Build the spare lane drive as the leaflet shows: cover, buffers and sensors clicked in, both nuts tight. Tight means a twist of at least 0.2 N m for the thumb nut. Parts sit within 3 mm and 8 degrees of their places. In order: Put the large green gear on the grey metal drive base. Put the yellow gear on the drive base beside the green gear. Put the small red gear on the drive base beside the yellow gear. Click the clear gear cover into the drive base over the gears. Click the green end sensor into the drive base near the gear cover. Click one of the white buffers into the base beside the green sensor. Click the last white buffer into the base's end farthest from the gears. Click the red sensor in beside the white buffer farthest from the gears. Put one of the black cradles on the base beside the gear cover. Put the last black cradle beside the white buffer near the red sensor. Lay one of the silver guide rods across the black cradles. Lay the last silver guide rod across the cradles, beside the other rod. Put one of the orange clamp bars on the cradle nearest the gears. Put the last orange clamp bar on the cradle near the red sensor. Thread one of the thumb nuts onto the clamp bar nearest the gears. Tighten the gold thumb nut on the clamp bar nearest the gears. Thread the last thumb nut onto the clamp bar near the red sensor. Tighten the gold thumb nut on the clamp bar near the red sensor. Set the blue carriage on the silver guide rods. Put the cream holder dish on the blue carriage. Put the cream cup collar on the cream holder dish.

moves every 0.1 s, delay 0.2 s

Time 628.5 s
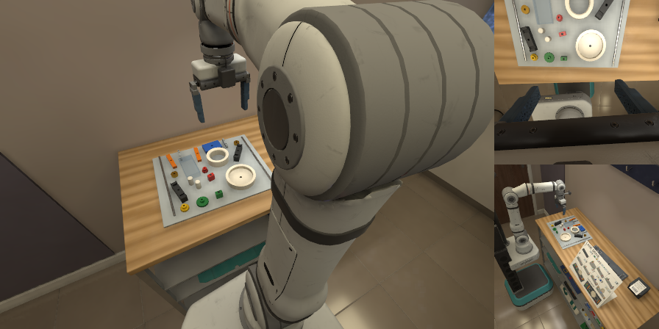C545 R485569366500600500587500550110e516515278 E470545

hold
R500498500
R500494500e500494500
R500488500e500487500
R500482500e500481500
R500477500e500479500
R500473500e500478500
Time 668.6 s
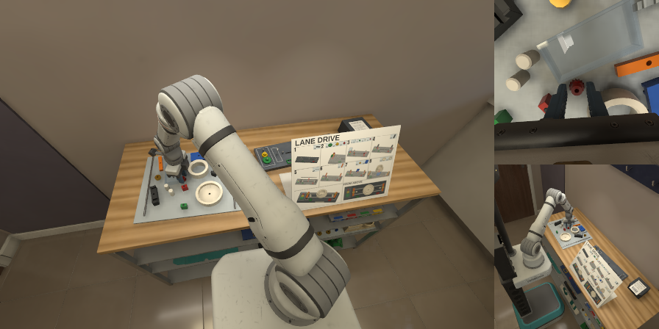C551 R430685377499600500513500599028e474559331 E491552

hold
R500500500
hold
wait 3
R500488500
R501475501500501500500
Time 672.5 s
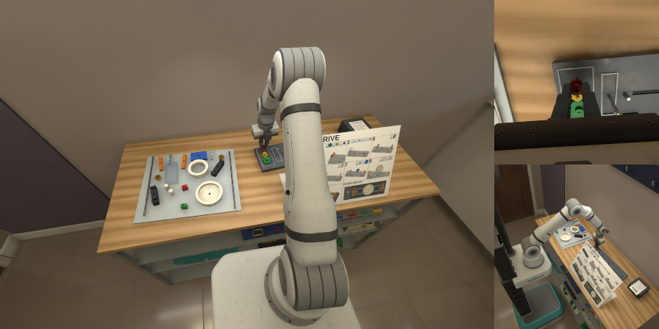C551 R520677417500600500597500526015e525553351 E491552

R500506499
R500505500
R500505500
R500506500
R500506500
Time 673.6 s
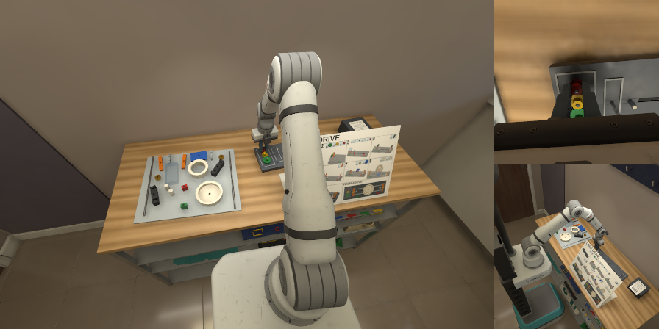C551 R520682417500600501597500526015e525556353 E491552

hold
R500499500
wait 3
R500488500
R497475499
R485465495
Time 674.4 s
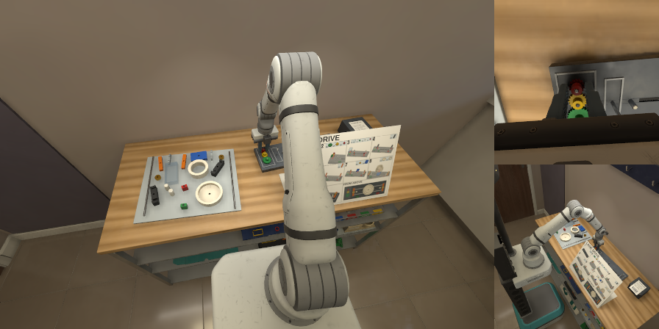C551 R520682417500600500597500526024e525555352 E491552

R471465491
R456476487500501500500
R446489483500501500540
R441497482500501500540
R440500482500501501540
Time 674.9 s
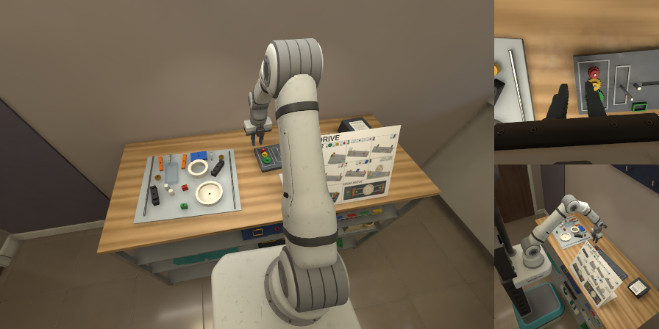C551 R506667413500600501597500525024e517546344 E491552

R440502481
R441502481
R440501481499501500500
R440501481
R440501482500501500500
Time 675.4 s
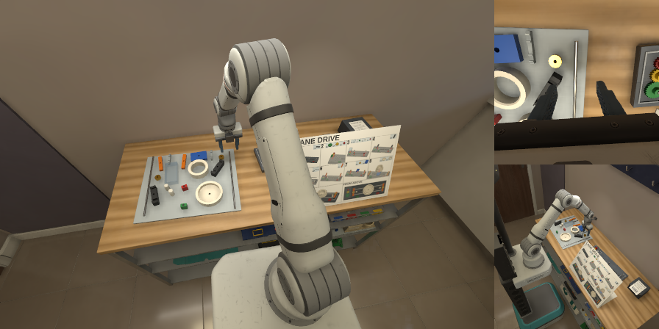C551 R474667403500600501597500524065e501547339 E491552

R441501482500501501500
R441501482500501501500
R441501482
R442502481
R443503482500501501500
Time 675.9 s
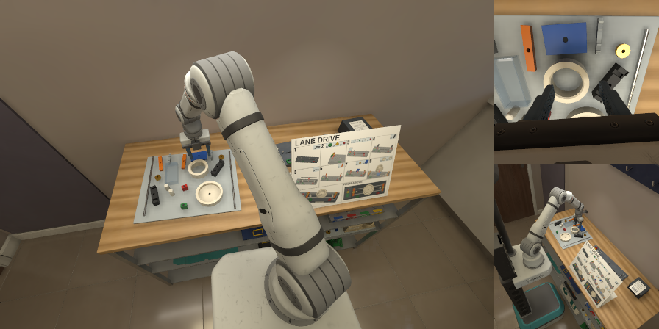C551 R443668393500600500597500522065e484552334 E491552

R451506485
R461510488
R475513492
R486514496
R495509498
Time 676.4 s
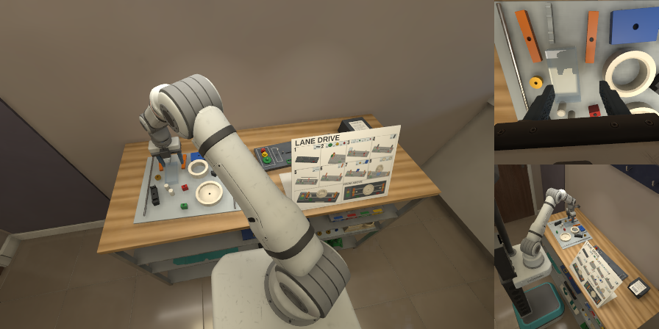C551 R418671385500600500598500521065e472561331 E491552

hold
R500500500
hold
R500501500
R500507500
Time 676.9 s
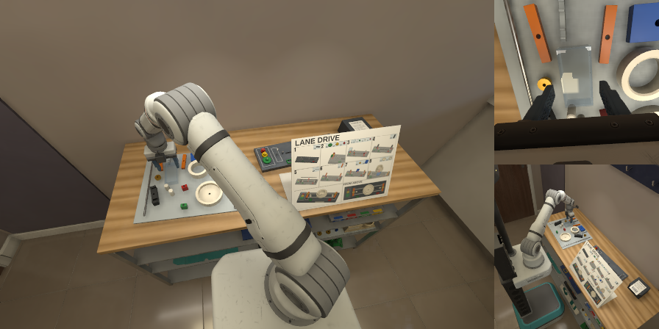C551 R415675384499600500598501521065e470563331 E491552

R500514500
R500519500
R500520500
R500516500
R500511499
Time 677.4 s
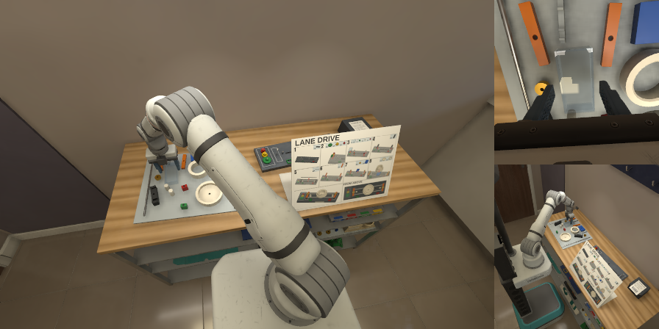C551 R416681384499600500598501521065e469567333 E491552

R500505500
hold
hold
R500500500500500499477
hold
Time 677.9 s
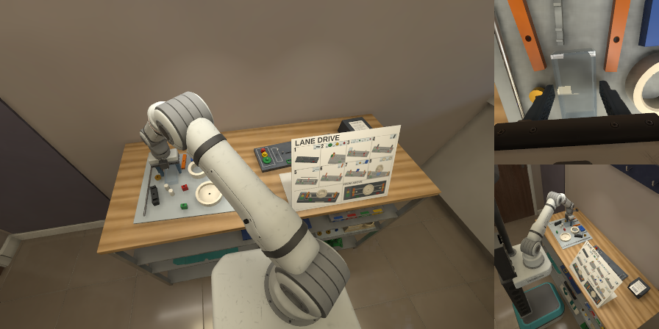C551 R415685385499600500598501521065e468569333 E491552

R500500499
hold
hold
hold
hold
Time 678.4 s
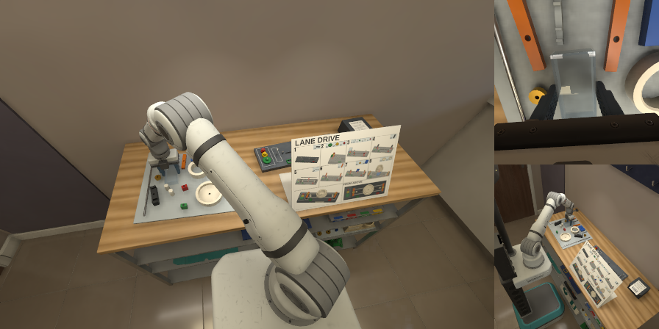C551 R415685384500600500598500521053e468569333 E491552

hold
R500488500
R502475500
R508460502
R516455504
R532460508500499500500
R547473510
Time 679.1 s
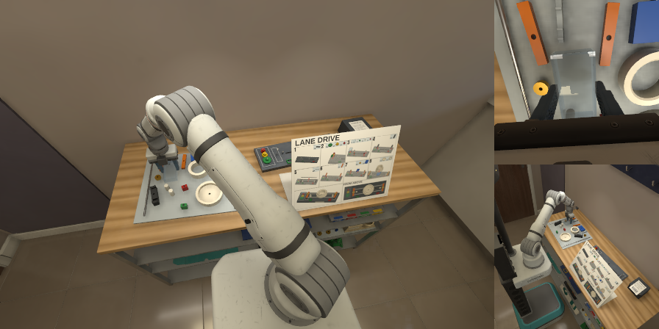C551 R418673385500600500598500521053e473560331 E491552

R556486512
R558495513500499500500
R559499513
R560499513
R560499513500499499500
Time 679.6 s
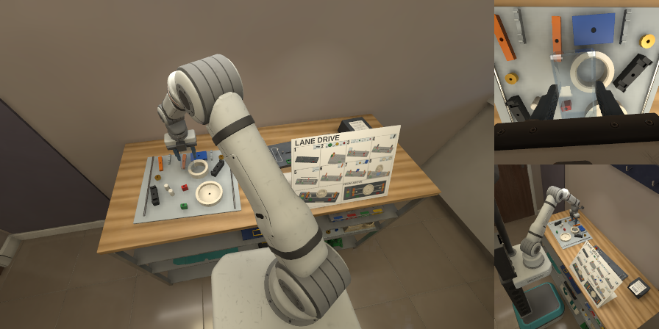C551 R443664391499600500597501523053e489547332 E491552

R559500513
R559500513
R560500513500499500500
R560499513
R559499513
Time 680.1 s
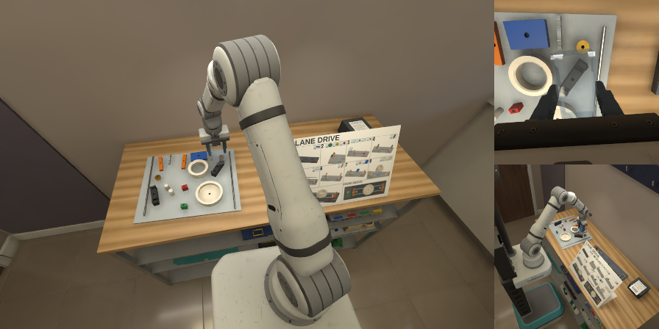C551 R475664398499600500597501524053e505542336 E491552

R559500514500499499500
R559501513
R558504513
R554509512
R541518509
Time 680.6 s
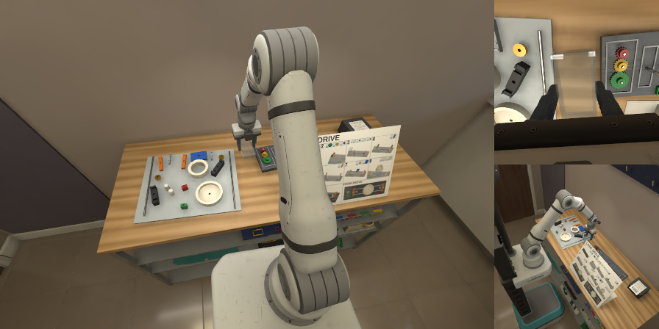C551 R506664405499600500597501526053e520541340 E491552

R527525506
R514525503
R505519501
R501510500
hold
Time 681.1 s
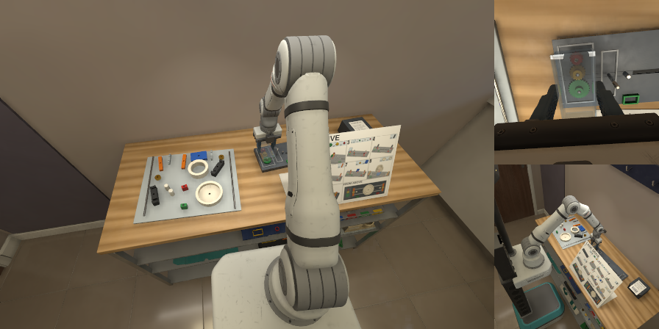C551 R522674409500600500597500526053e527548346 E491552

R500500500
hold
hold
R500502500
R500504500
R500506500
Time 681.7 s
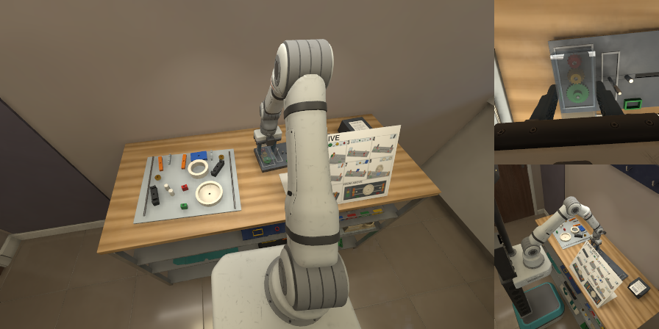C551 R522676409500600500597500526053e527548347 E491552

R500506500
R500505500
R500505500
R500505500
R500505499
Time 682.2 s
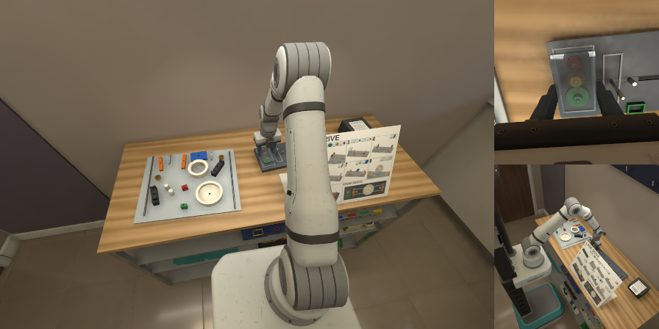C551 R522679409500600500597500526053e526550349 E491552

R500504499
hold
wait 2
R500503500
R500506500
R500508500
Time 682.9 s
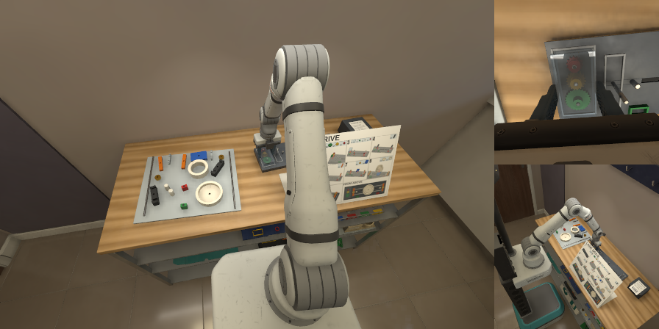C551 R522681409500600500597500526053e526551350 E491552

R500511500499500500500
R500512500
hold
R500508500
R500504500
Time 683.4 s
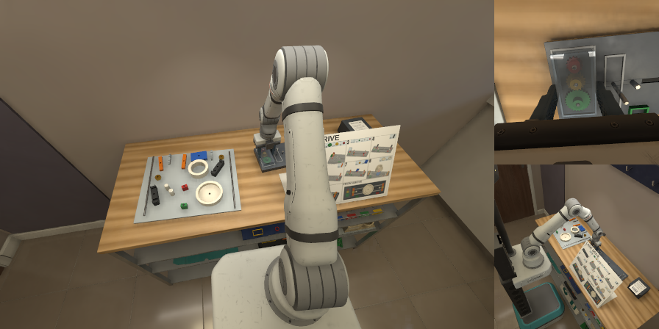C551 R522682410500600500597500526053e526552351 E491552

R500501500
R500498500
R500497500
hold
hold
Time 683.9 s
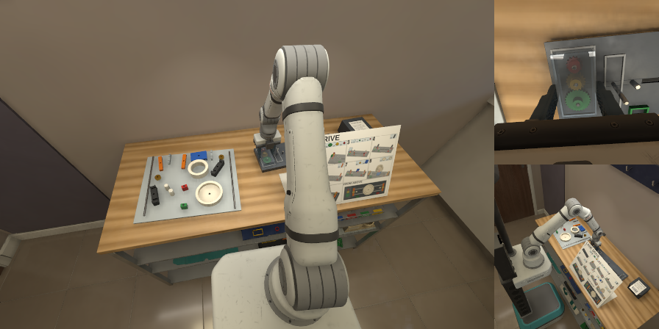C551 R522681409500600500597500526053e526551349 E491552

R500499500500500500500
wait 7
R500500500500500500510
R500500500500500500509
hold
hold
hold
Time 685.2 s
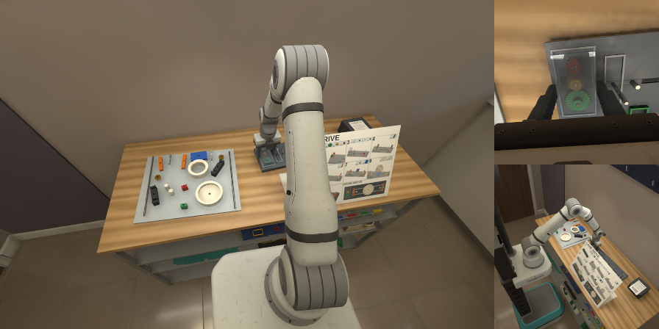C551 R522681409500600500597500526062e526551350 E491552

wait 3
R500486500
R498473498
R487465490500504500500
R474467480499509500500
R461477471499515500500
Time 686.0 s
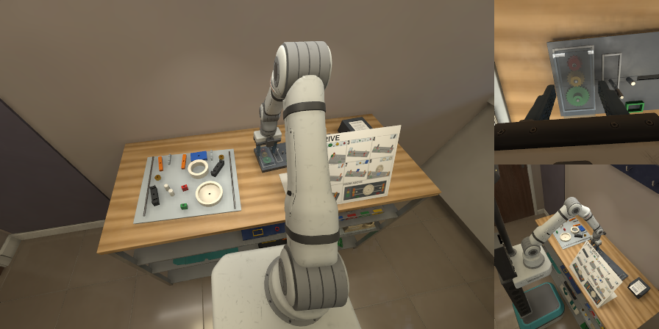C551 R521674408500600501597500525062e525546345 E491552

R455490465500522500466
R452498462500527500500
R451501462500531500500
R451501463500533501500
R452501464500534501500
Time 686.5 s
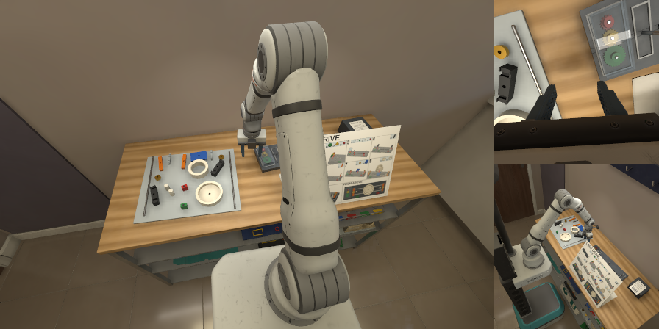C551 R500667392500600500599500489051e514537333 E491552

R453501465500534501500
R454501464499535500500
R454502464500535500500
R453501464500534501500
R452501463500533501500
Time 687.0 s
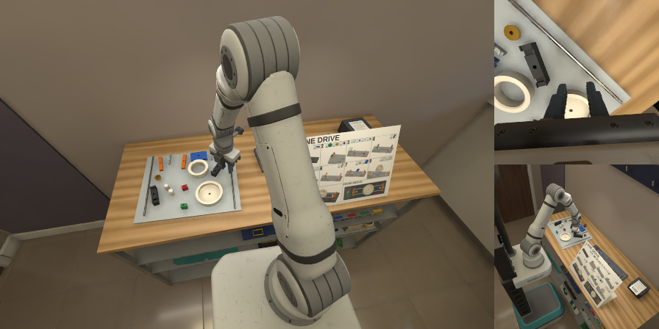C551 R475667373500600500574500433028e501534324 E491552

R451501463500532501500
R451502463500529501500
R453503465500525501500
R459506469500518501500
R467510475500511500500
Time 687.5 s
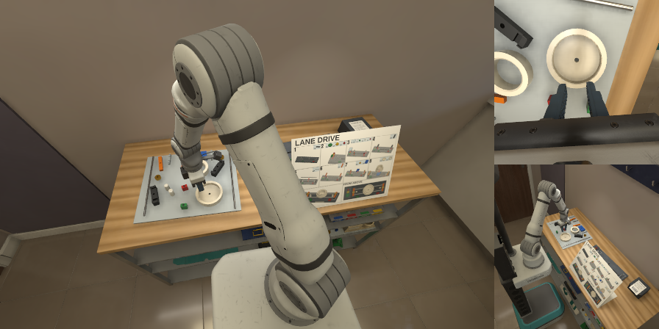C551 R450668353500600501527501404028e487535314 E491552

R479513484499506500500
R489514492
R496509497500500501500
hold
hold
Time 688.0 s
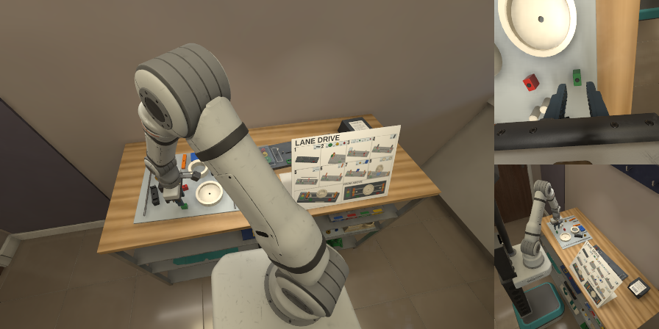C551 R437674344500600500513500401028e479539311 E491552

R500500500
R500502500
R501508500
R501514500
R501519501
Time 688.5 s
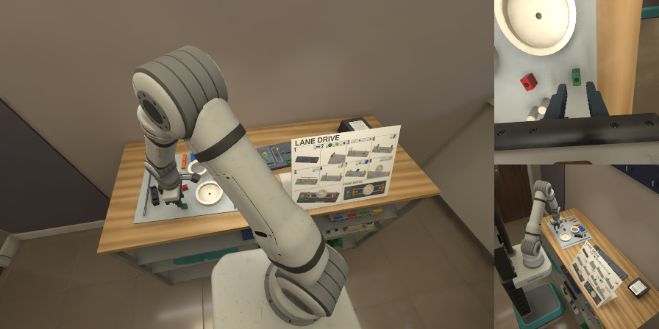C551 R437675344499600501513501401028e478540312 E491552

R501520501
R501517500
R500511500
R499505500
hold
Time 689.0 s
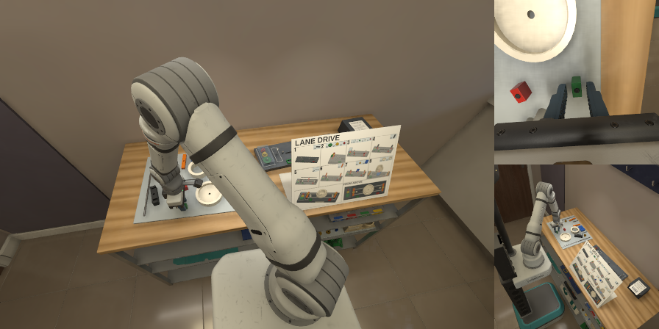C551 R438684344500600501513501401028e474545315 E491552

hold
R501500499499500500472
hold
R500500500500500500500
hold
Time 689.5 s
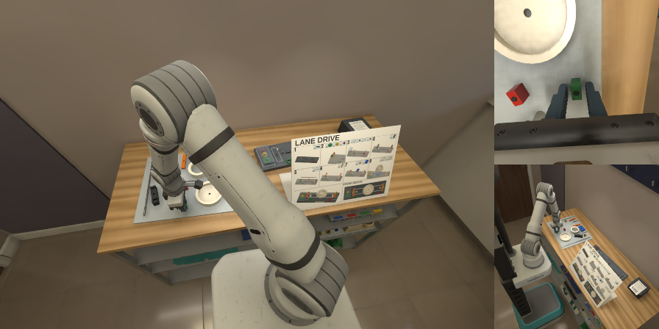C551 R438685344499600500513500401017e474545316 E491552

hold
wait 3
R500487500
R502473501
R508459505
R517454511500499500500
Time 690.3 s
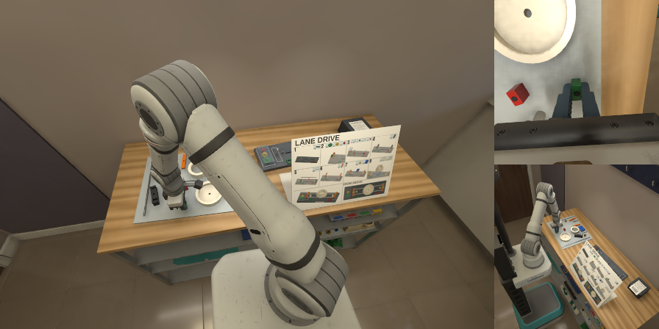C551 R438681344499600500513500401013e477542314 E491552

R531462520
R544475528500498499500
R551489533
R552497535500498499500
R553500535500498500500
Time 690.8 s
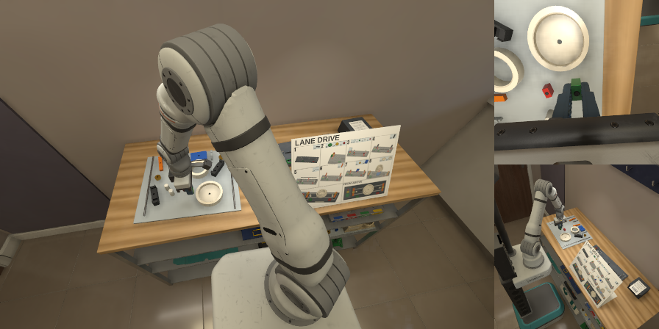C551 R452664353499600500515500401013e493531313 E491552

R554500535500498500500
R554500535500498499500
R553500535501498499500
R553501535501498499500
R554501535500497499500
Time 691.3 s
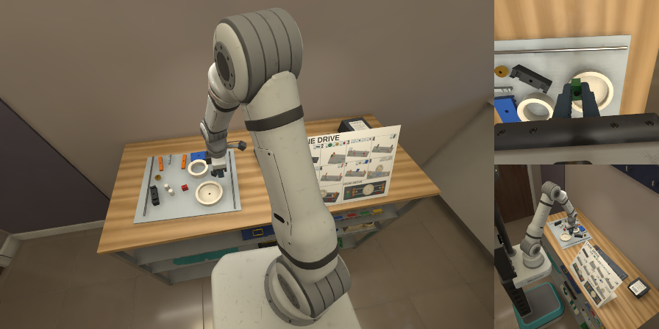C551 R480663372499600500519500402013e508531323 E491552

R555501535
R555501534500498500500
R556500532501498500500
R557500529501498499500
R558500526501498499500
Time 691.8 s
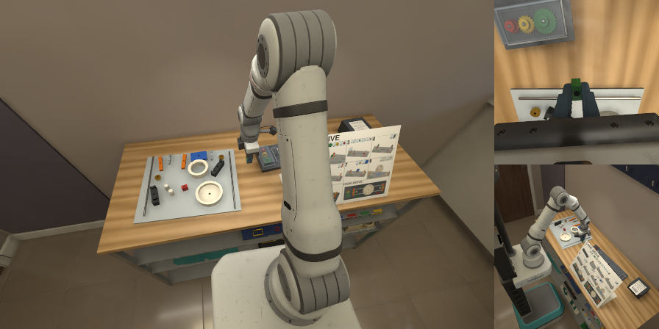C551 R508663389499600500522500403013e522534332 E491552

R559501521500498499500
R560504514
R558509508500499500500
R545520504
R530528502
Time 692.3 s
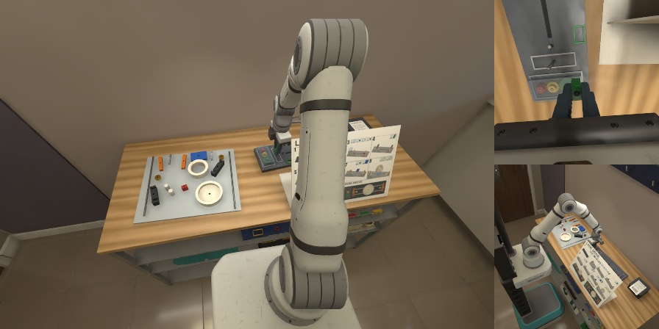C551 R539664400499600500525500403013e537539338 E491552

R515528501
R506521500
R501511500
R500504500
hold
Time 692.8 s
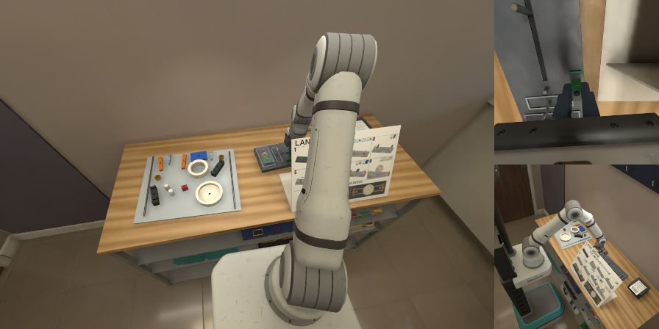C551 R550676401499600500526500403013e543545344 E491552

hold
hold
R500502500500500499500
R500504500
R500506500500499499500
R500506500
